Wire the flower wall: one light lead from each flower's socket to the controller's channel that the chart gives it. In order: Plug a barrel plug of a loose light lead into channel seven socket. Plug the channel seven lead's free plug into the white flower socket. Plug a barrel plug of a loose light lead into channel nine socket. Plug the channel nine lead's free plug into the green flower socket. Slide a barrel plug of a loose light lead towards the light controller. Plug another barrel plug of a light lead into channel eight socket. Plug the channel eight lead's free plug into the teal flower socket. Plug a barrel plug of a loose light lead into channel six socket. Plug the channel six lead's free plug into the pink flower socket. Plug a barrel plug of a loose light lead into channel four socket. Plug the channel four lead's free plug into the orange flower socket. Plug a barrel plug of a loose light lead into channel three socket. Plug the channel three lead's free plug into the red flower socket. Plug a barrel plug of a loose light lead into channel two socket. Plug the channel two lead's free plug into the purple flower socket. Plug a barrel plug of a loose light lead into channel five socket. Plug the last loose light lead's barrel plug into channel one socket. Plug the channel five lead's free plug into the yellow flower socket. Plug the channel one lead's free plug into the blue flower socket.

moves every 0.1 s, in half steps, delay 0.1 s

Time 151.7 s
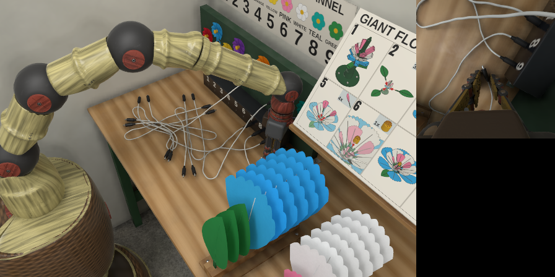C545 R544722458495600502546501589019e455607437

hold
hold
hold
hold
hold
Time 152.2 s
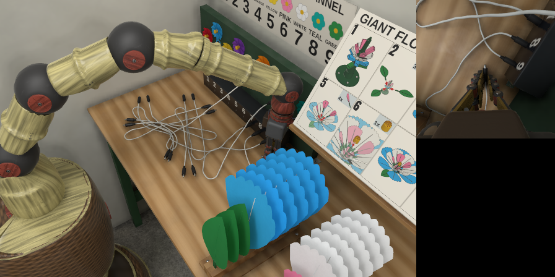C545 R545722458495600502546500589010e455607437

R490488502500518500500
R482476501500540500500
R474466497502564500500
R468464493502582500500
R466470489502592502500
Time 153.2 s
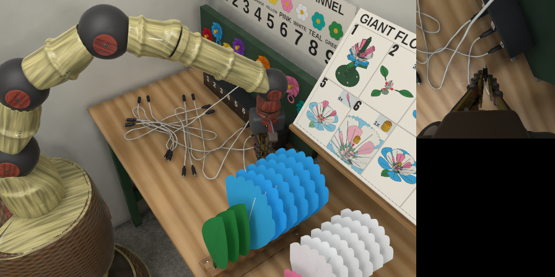C545 R535710455501599513600500496010e441592430

R503438484520590493500
R516438491520588491500
R544450510516578489500
R567462527513564489500
R572480537506544490500
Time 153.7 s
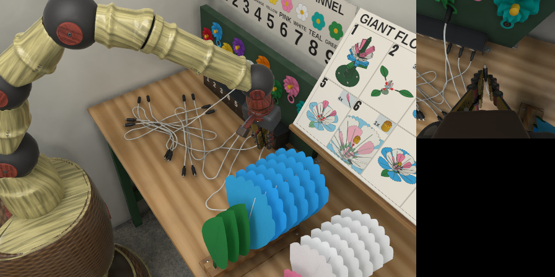C545 R541697453522595522571500429010e433585428

R563488535504528492500
R543492524502516494500
R523492513502508496500
R508494506
hold
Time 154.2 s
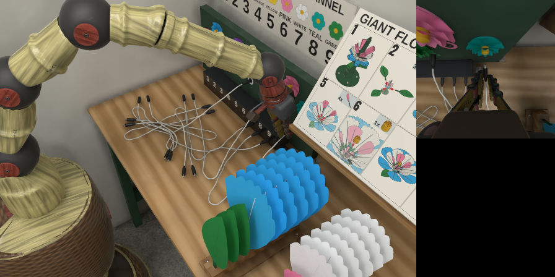C545 R553695460530593520555500417010e437588431

hold
hold
R512496507500502500506
R523496513
R525496515
R516498511
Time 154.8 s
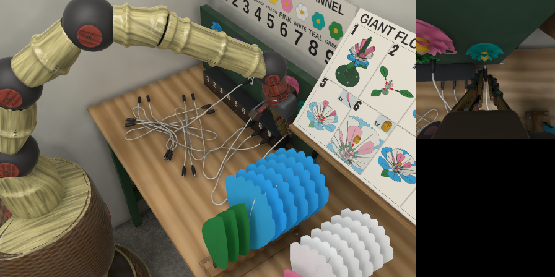C545 R556695462530593520555500416010e440590432

R512494509
R508494506500500496500
R504494506507500488500
R500492504513500481500
R498488502517500475500
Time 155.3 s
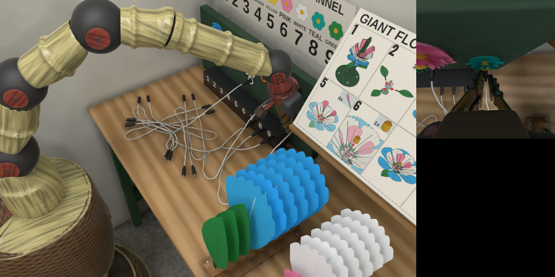C545 R559695463534591522555500416011e439590431

R498484500517500473500
R498486500513500477500
R498490500511500484500
R500494502504500492500
R500496502
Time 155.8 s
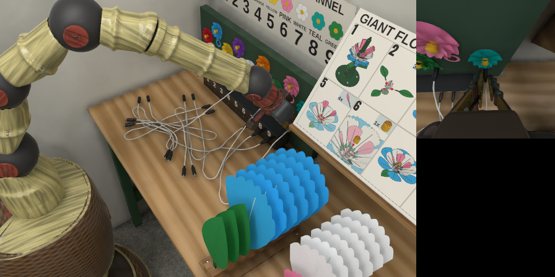C545 R559693463549581532554500416011e432587428

hold
hold
hold
R500496502502500500490
hold
hold
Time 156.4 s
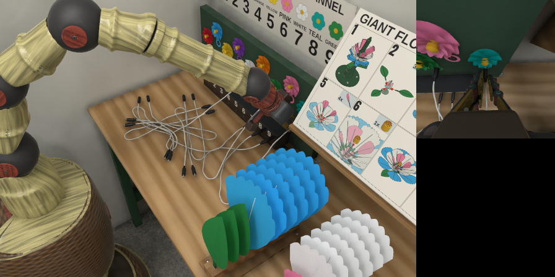C545 R559693463550580532554500416011e432587428

hold
hold
hold
hold
hold
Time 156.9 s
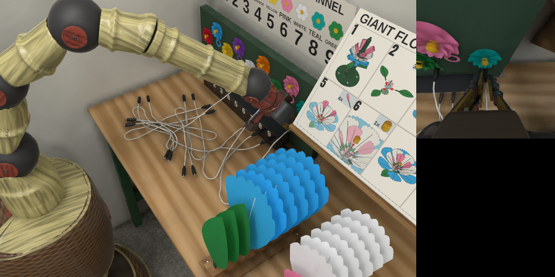C545 R559693463550580532554500416010e432587428

R506498506502498494500
R512500509504496492500
R514500511504498492500
R516498511
R514498511
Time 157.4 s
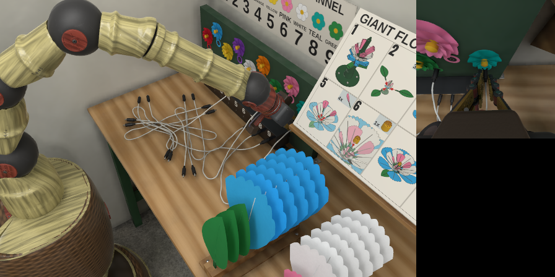C545 R560694464552578535555500417010e433589428

hold
R500498502
R494498498
R492498498
hold
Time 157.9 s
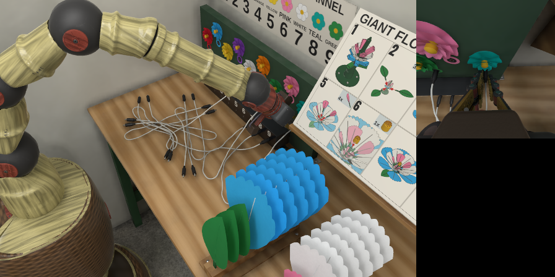C545 R560694464553577535555500417010e432589428

hold
hold
R492496498500500502514
hold
hold
hold
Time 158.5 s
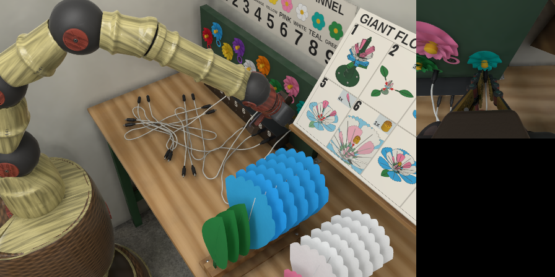C545 R560694464553578535555500417010e432589428

hold
hold
R498500502
hold
R496496500
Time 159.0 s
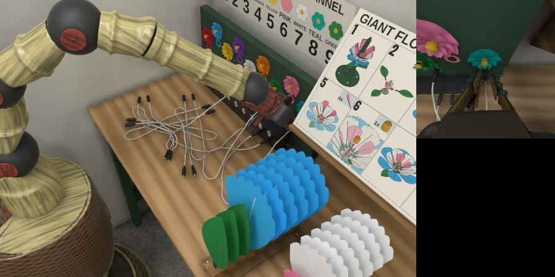C545 R560694463552578535555500417024e432589428

R482480491
R461466478
R430460459
R402470442
R387486437498508502500
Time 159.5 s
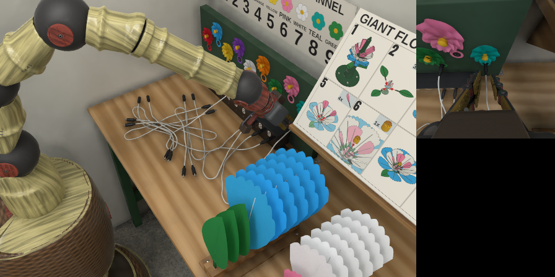C545 R550689458553578535555500417024e420582424

R386500447496518506500
R411508468496526508500
R439510485496528510500
R454510496496530510500
R456508496496530510500
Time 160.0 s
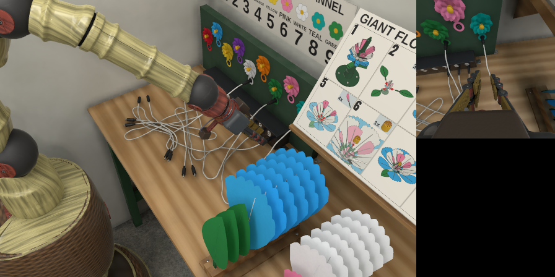C545 R529689448554581523539500408024e404573424

R454506496496530510500
R456506498498530510500
R462508500500532510500
R468508503500532510500
R470506503498532510500
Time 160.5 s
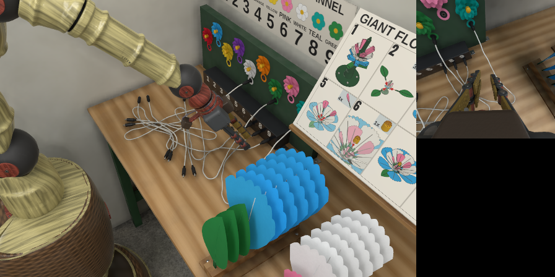C545 R518692448552585508514501401024e401568427

R470506503498532510500
R468506505500534508500
R458510506501544512500
R442516508503564518500
R427522511507582522500
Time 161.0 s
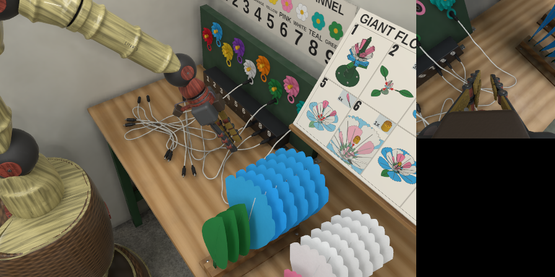C545 R509695449543590492481500402024e399570430

R419524513511592522500
R415528510517594523500
R416528508521596519500
R416530506523596517500
R416532506525594513500
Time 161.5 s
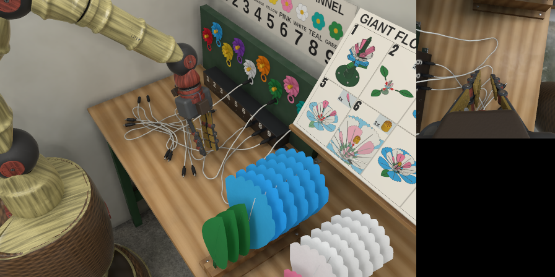C545 R490702452514597481417501445024e402571433

R422536505526586509500
R436544503522570505500
R456546502516550503500
R478538501508526502500
R492526500
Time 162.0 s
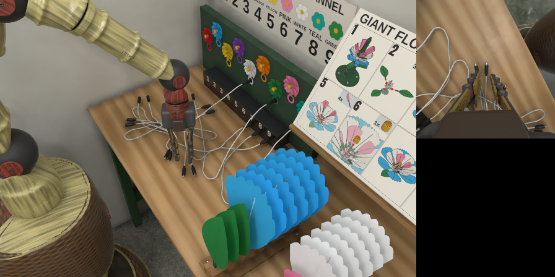C545 R474712453501600494400501502024e402572432

hold
hold
hold
hold
hold
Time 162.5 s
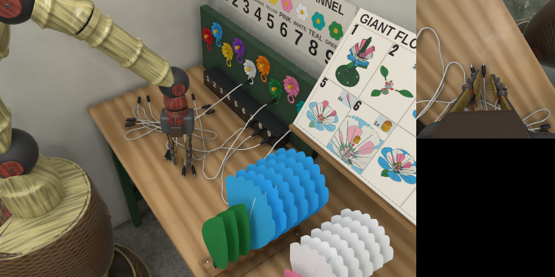C545 R474715453500600494400500503024e403573432

hold
R500498498
R502498496
hold
R500498498
hold
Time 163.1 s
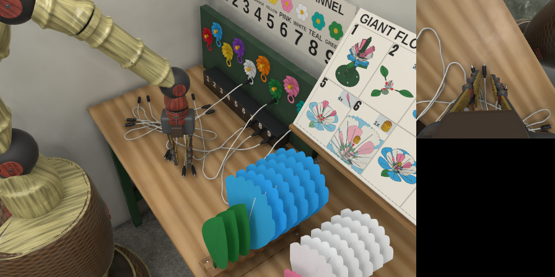C545 R474715453500600494400500503024e403573432

hold
R498512496504500500500
R498526492508498498500
R496530492
R498524496504500500500
R498516500
R498510500
